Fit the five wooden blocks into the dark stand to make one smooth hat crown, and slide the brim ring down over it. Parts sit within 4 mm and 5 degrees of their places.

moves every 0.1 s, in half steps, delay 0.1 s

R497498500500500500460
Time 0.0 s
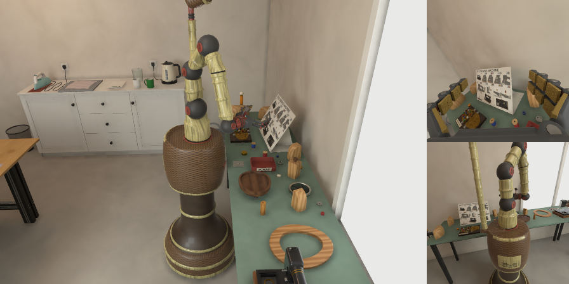C529 R565684662570508571565534432132e492582646

R509510504496502502500
R527530510488504506500
R543548516480506510500
R551558518475510514500
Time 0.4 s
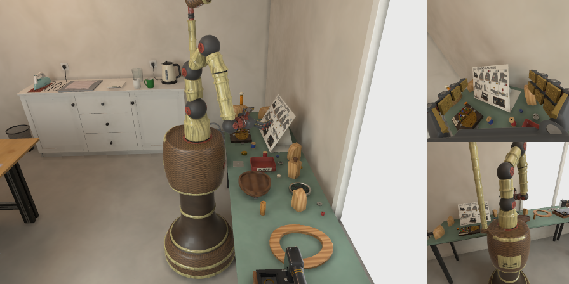C529 R570688663571514569563532429132e494582646

R559566521473512517500
R562574523471512519500
R567580524470512520500
R568580522469514519500
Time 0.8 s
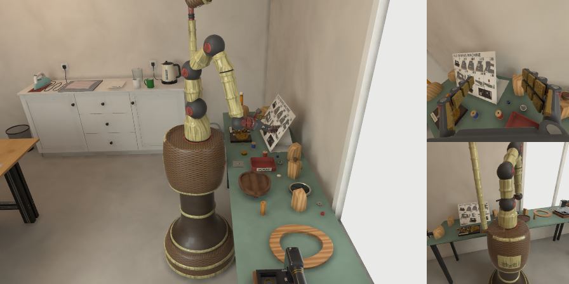C529 R583704668573535559554524419105e499583651

R568580522467514521500
R566580521469512522500
R566576521472512522500
R563572519475512521500
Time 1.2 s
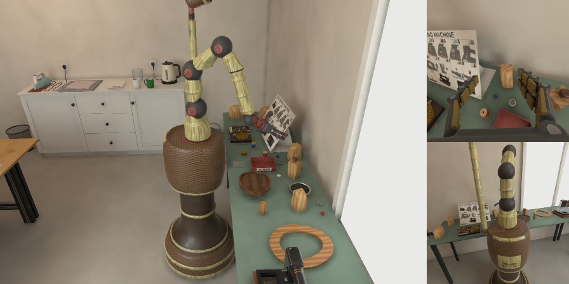C529 R599722673570557543544513411092e509586658

R554562517476512519500
R544552515478510516500
R533540512483508513500
R527532507487506511500
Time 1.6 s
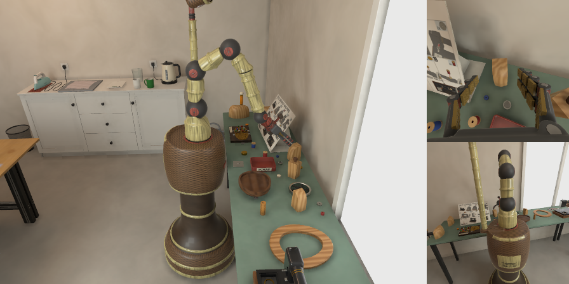C529 R611736678564572527536503407092e519591666

R518518503492504507500
R506506502
hold
hold
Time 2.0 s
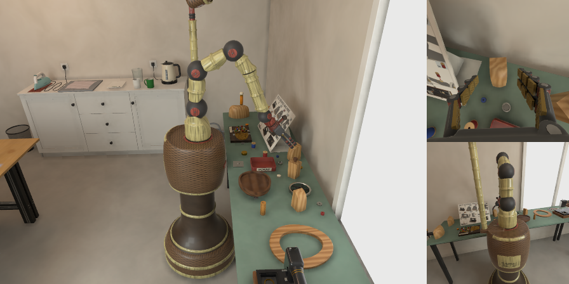C529 R614740679561576523534500406092e524594668

hold
hold
hold
R498496496
R496494495
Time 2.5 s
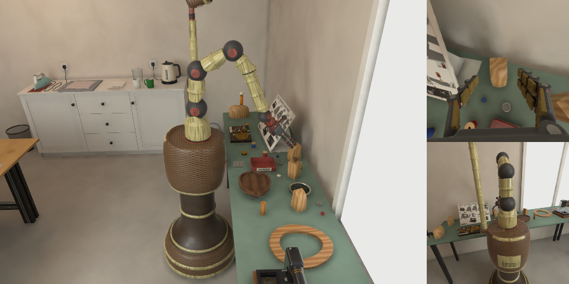C529 R614740679561576523534500406092e524594669

hold
hold
R500500500500500500478
R514514505
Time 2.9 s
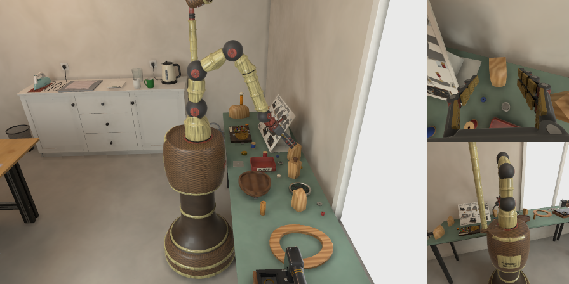C529 R614739678561576523534500406092e523593668

R527532510
R537546514
R539550514
R535544510
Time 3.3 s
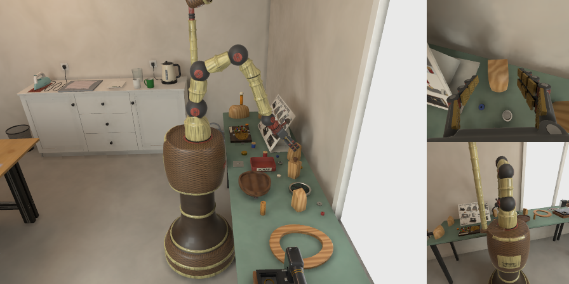C529 R621748681561576523534501406092e531599669

R524536508
R518526506
R514522505
R508512503
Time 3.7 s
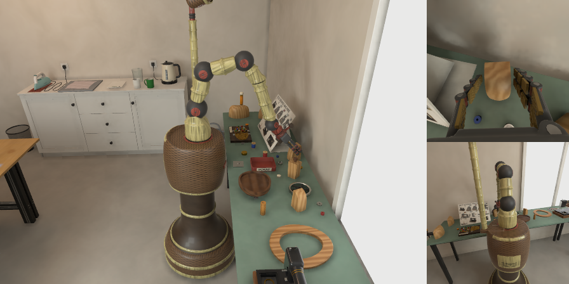C529 R627757683561576523534500406070e539609670

hold
hold
R498494499498500499468
hold
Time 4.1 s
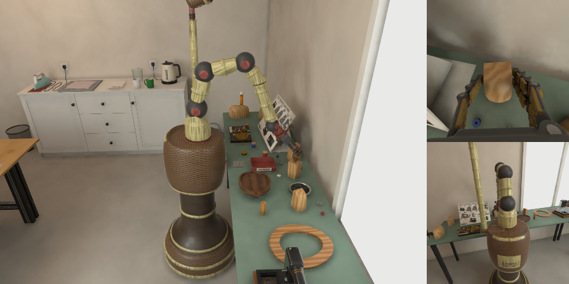C529 R628757683561576523534500406070e540610670

hold
hold
hold
hold
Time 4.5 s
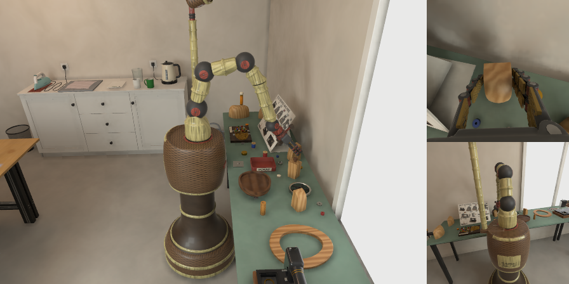C529 R628757684561576522534500406063e540610671

hold
hold
hold
hold
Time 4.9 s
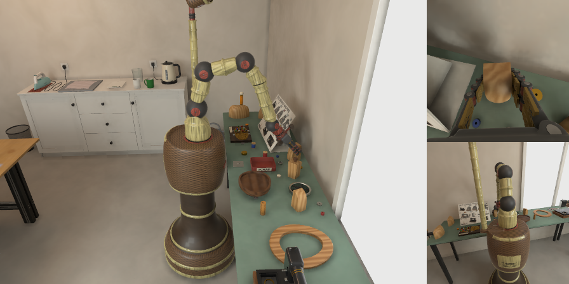C529 R628757684561576522534500406051e540610671

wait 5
R496496499
hold
hold
hold
R498472499
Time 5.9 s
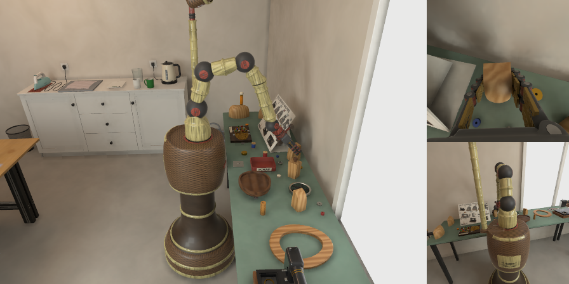C529 R628757684561576522534500406051e539610671

R497446498501498498500
R483426493501484498500
R466424485500468500500
R455434477502456501500
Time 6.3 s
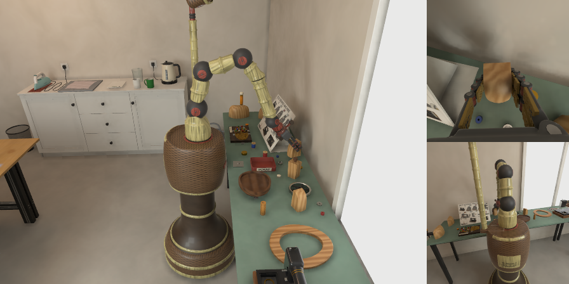C529 R626748683561575525539499408051e535602669

R450448473502448501500
R446460473502444501500
R443464473502444501500
R440468474500444500500
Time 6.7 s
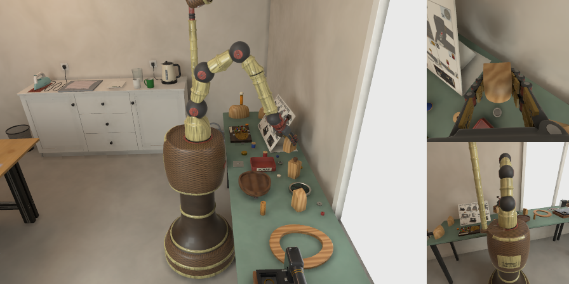C529 R617736678548575545569500427051e532593659

R442470475500444500500
R446472475502448501500
R452478475502452501500
R459482478500460500500
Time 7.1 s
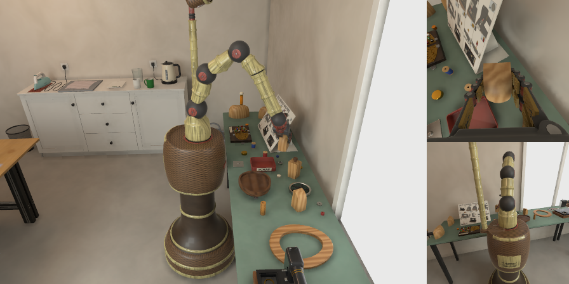C529 R605730672526575560592500460051e531591652

R466484482500466500500
R471486486500472500500
R475488489500478500500
R485494494502488501500
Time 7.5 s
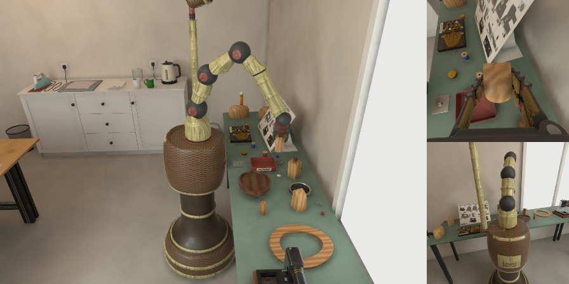C529 R598728668510575565599500485051e531591649

hold
hold
hold
hold
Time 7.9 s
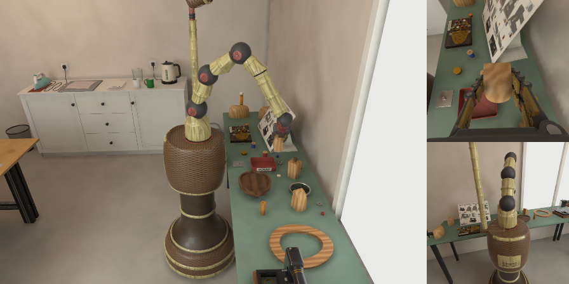C529 R596727668506575566600501490051e532592648

B499496501
B497488502
B495480504
R495494494501500498500 B493472505
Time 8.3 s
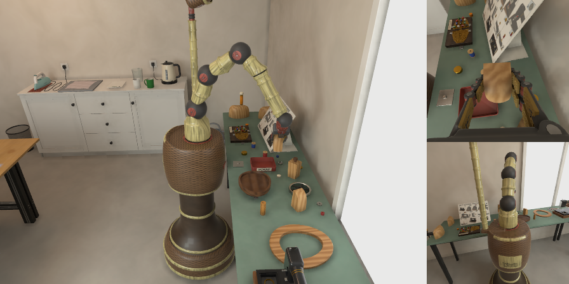C529 R595728666506575566600501491051e531592646

R496494495 B491465506
B489459507
B488453509
B487448510
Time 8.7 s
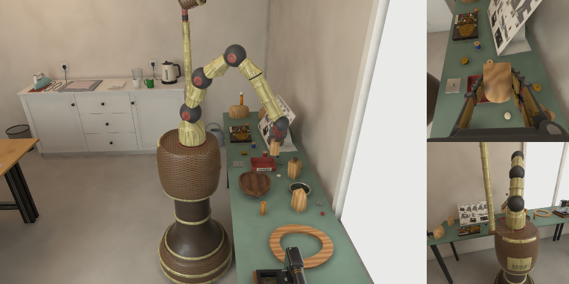C529 R587727653505575566600500493051e524592634

B486444510
B485442510
B484441511
B485441511
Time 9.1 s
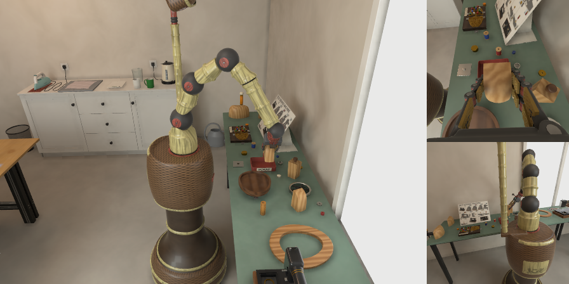C529 R576727635503575566600500496051e514592614

B485442510
B486444510
B487447510
B488452509
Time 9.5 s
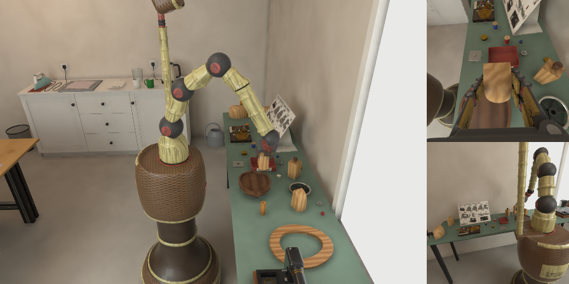C529 R565727616500575566600500499051e504592593

B489458507
B490464506
B492471505
B495479504
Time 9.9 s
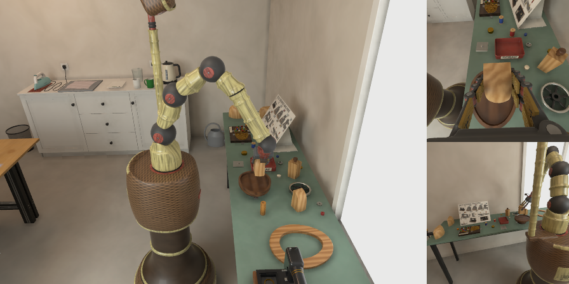C529 R557727602499575566600500501051e496592577

B497487502
hold
hold
R497496500
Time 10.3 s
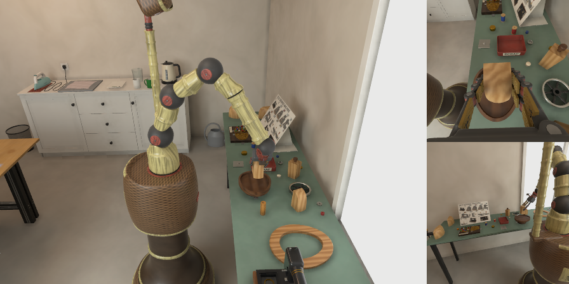C529 R556727598499575566600500502051e494592571

R491498481
R487502461
R485510452498500499500
R487516456
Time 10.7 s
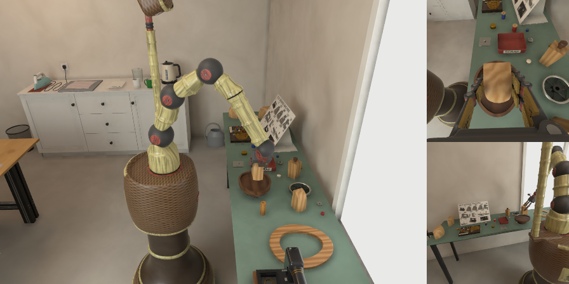C529 R554728593499575566600500502051e494592569

R492524474
R496532492
R497534500
R499530502
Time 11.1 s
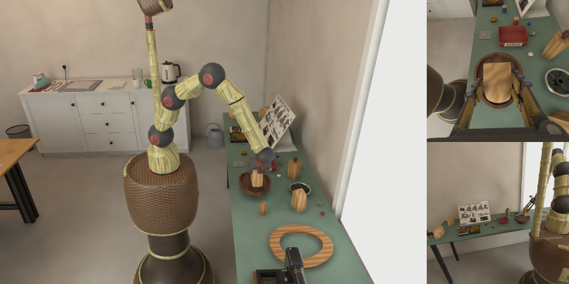C529 R553735588499575566600500502051e496596565

R497524500
R497518500
R498514496
R498514496
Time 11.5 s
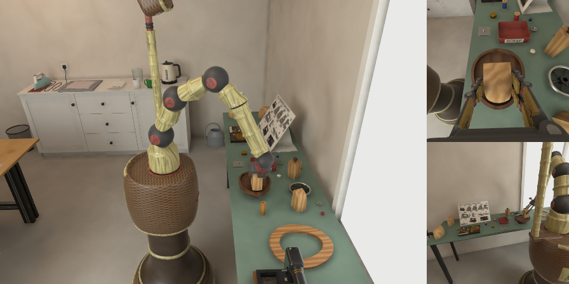C529 R553741589499576566600500502051e500600564

R498512496
R498510496
hold
hold
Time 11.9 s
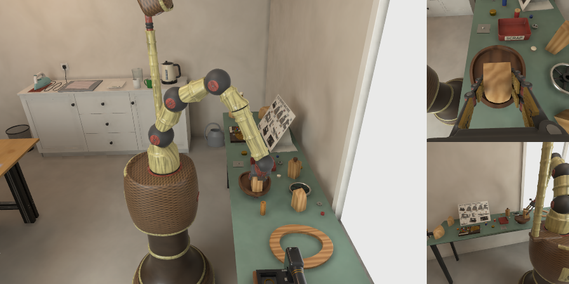C529 R553744588499575566600500502051e501602563

hold
R497498500500500500517
hold
hold
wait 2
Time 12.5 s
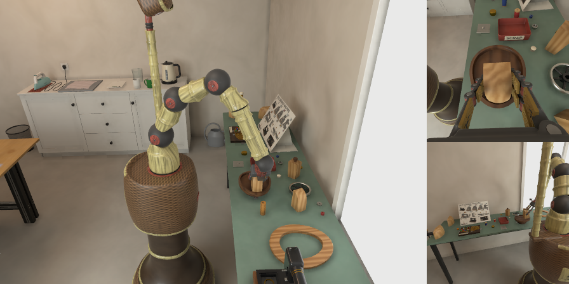C529 R553744588499576566600500502052e501602563

hold
hold
hold
R498494499
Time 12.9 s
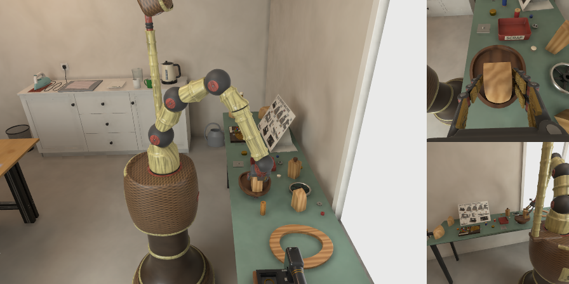C529 R553744588499576566600500502068e501602563

R499472487
R498450476
R498436469
R497436470500498500500
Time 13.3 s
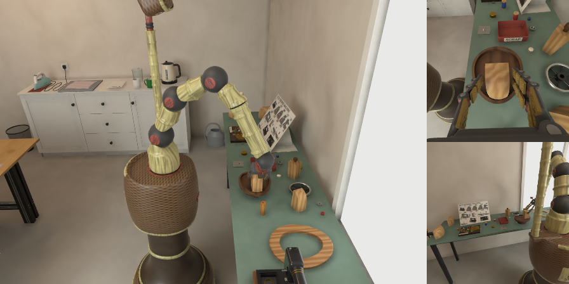C529 R553737584499576565600500502068e498599562

R503436472500492500500
R504444478502482501524
R512462487500466500500
R519482494500450500500
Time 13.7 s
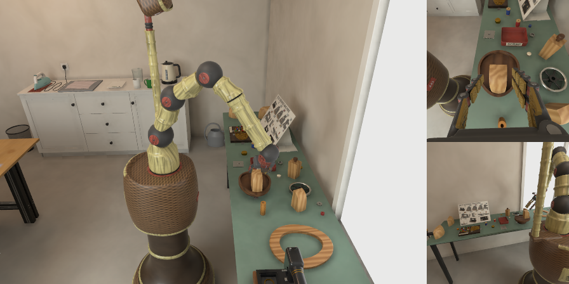C529 R555724578491576565599499515068e495594562

R524494501502442501500
R523498499499442502500
R520500500500442500500
R518500499501442498500
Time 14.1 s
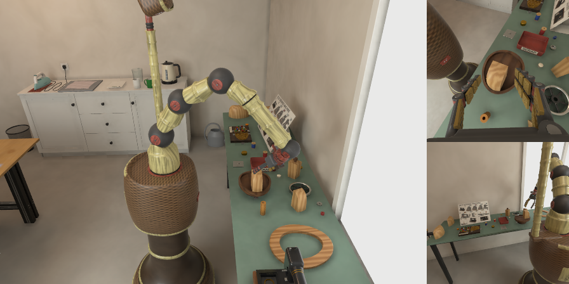C529 R560724578466576556586500551085e505601564

R518504499500442500500
R521504498500442500500
R522506497500442500500
R522504497500444500500
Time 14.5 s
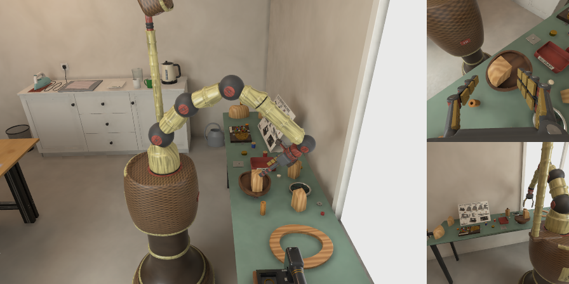C529 R566725577443575533551500586092e518613572

R521504495500444500500
R521506495501442498500
R522506497501442498500
R524506495498442499500
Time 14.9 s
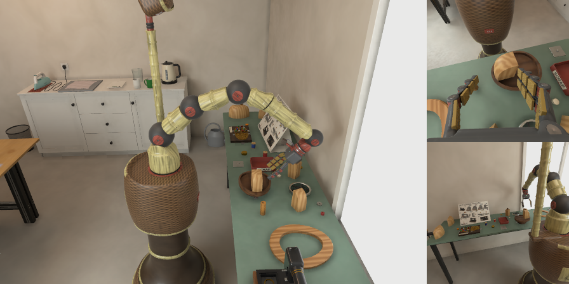C529 R570727577435575510515499599092e524619579

R522508494498442499500
R522508494500442500500
R522508494500442500500
R524506495500442497500
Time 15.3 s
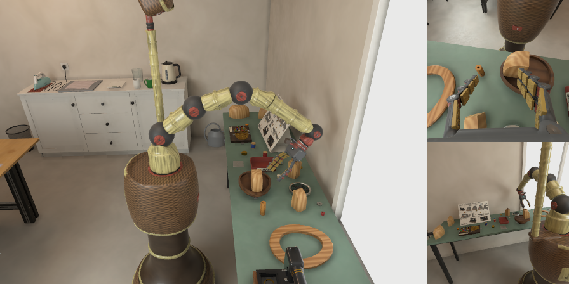C529 R577729576438575478466499594092e528624591

R525506493500442497500
R523508492501444498500
R522510494500444500500
R525508493498442499500
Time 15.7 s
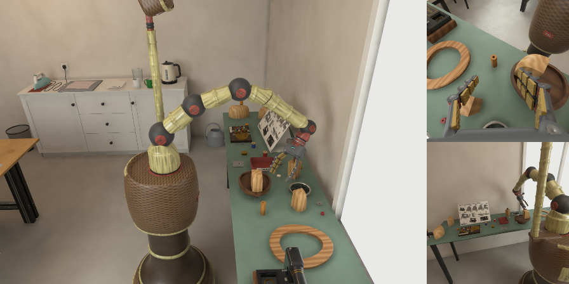C529 R583731575453575454430499571092e526622599

R526508494500442497500
R525508496501442498500
R525508496501442498500
R526508494501442498500
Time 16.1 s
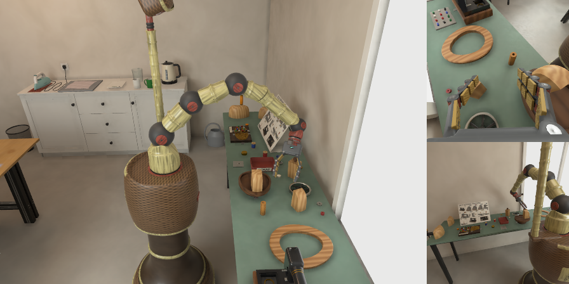C529 R589734574477575438406500534092e521617604

R525508496501442498500
R525508496501442498500
R524508495501446498500
R521508495501452498500
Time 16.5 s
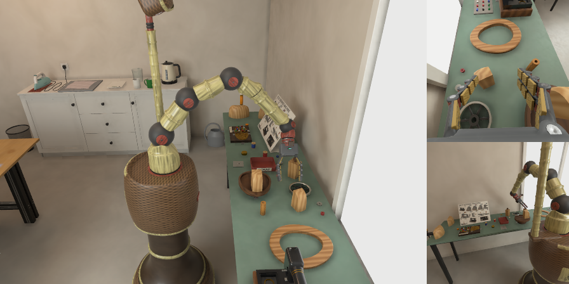C529 R595736574502575434400499497092e517612606

R518506496501458498500
R515506496501464498500
R511502498501472498500
R507502498500478500500
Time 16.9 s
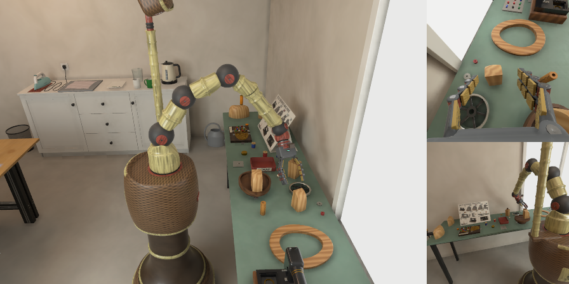C529 R599738574523575439406500465092e512608605

R504500498500488500500
hold
hold
hold
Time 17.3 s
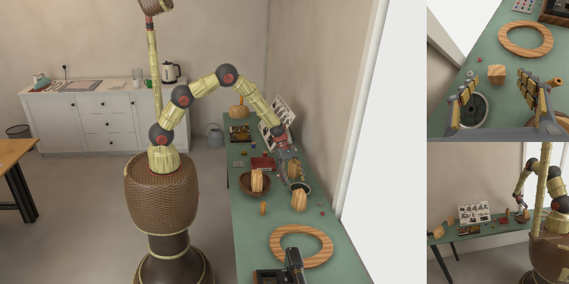C529 R600739574526575440408500460092e512607604

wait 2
R497496498
R496496495
hold
R497496498
hold
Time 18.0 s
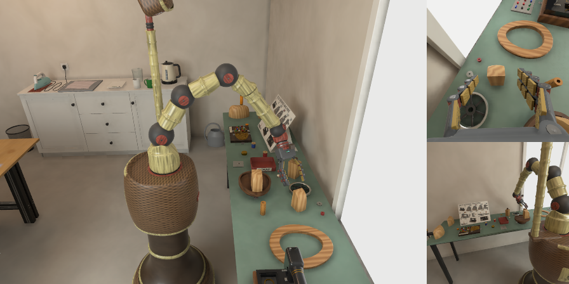C529 R600738573526575440408500460092e512607604

hold
R505516489501500498478
R514538478501502498500
R517552470
R518552469
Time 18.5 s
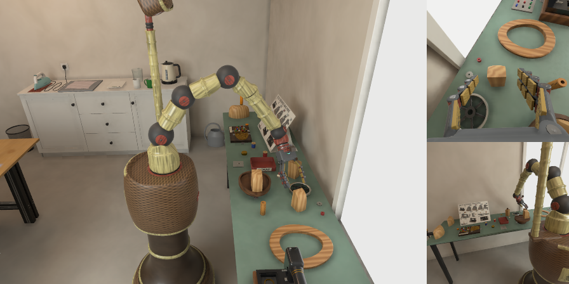C529 R602742571526576440408500461092e514610603

R512544469500500497500
R507536473
R504526478
R504522481
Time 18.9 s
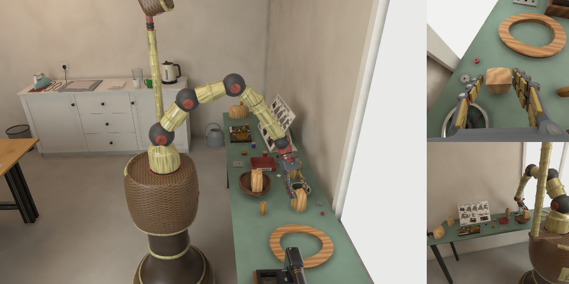C529 R605753565526575440408501461070e520619600

R503510490
hold
hold
R498496499500500500468
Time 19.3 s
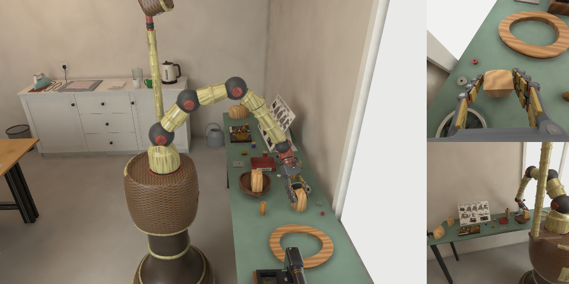C529 R606757563526575440408501461070e522621599

R498498499
hold
hold
R497496498
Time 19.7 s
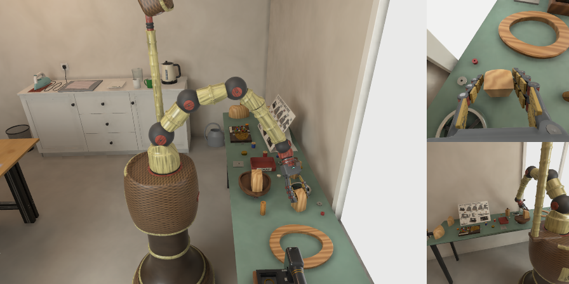C529 R606757563526575440408501461066e522622599

hold
hold
hold
hold
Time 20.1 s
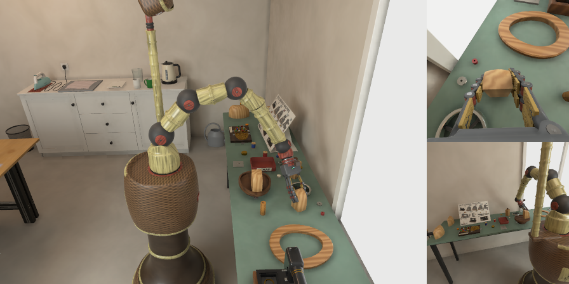C529 R606757563526575440408501461051e522621599

hold
R498470499
R496446502502496501500
R489436512504478501500
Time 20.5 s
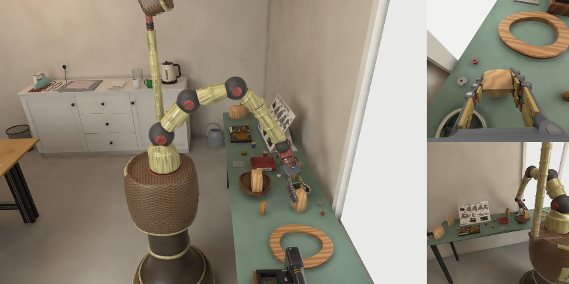C529 R606755563526575439408501461051e521620599

R482444521508460503500
R477456528508448506500
R478466531510444507500
R476478532509444509500
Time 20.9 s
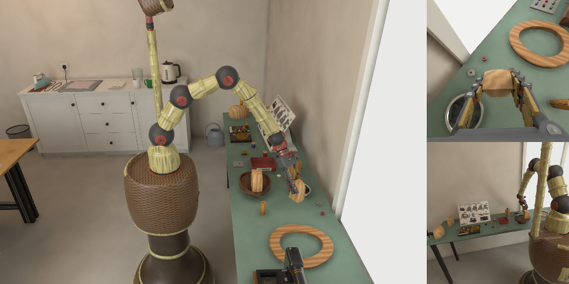C529 R603744567539578451421501438051e510606596

R476480532507444508500
R476482532504442508500
R474482533504442508500
R474484533502442507500
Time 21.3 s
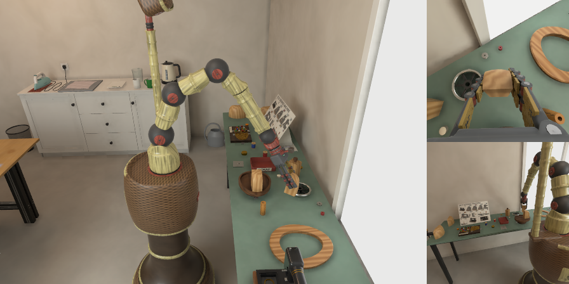C529 R598740575550583474454500411051e500598592

R476484532504442505500
R476486532502442504500
R476486532500442503500
R474486533500442503500
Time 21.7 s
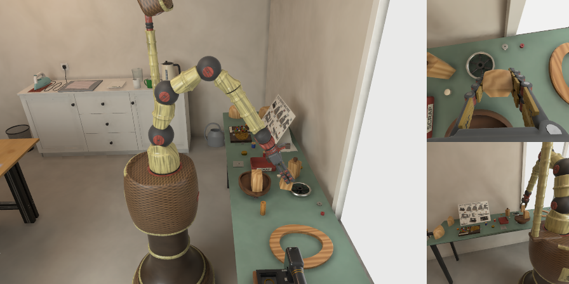C529 R593737583552585498496500400051e491595587

R474486533502442501500
R475490531501442498500
R476488532502442497500
R476488532504442495500
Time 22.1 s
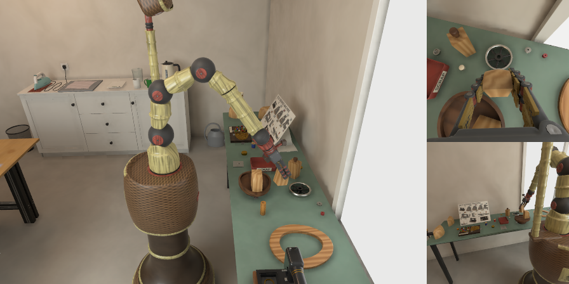C529 R587735590548586520539500408051e486595584

R475490534504442495500
R476490532505442496500
R476492532506442495500
R475494531509442494500
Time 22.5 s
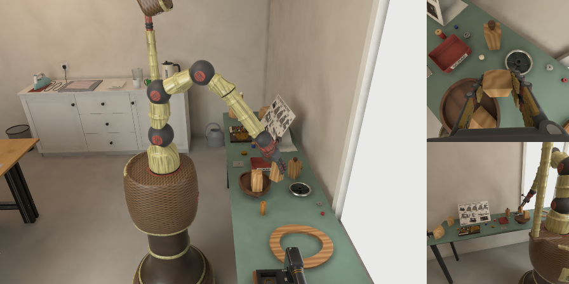C529 R582733598536584541574501433051e486598581

R475494531509442494500
R476494529508446496500
R477498528510450497500
R482500524510458497500
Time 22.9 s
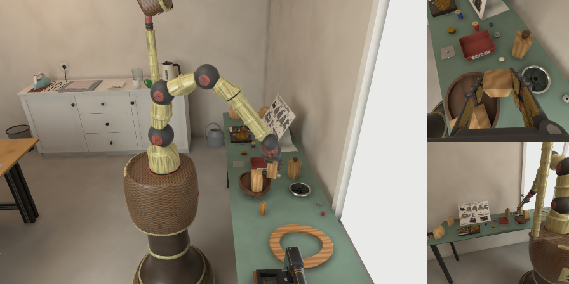C529 R576733605518580557595501470051e491602579

R486502519508466499500
R487504515506472499500
R489508512506478499500
R491504506503488500500
